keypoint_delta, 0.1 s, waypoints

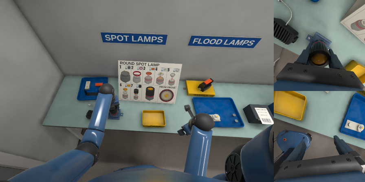R 283 737 257, 7 97 23, 88 -17 45, 94. L -158 812 411, 0 100 0, 94 0 33, 57. Base. Camera 887, 0 82 57, 100 0 0

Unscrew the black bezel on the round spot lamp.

R500500500 L502499500452501536544500464 B500500500
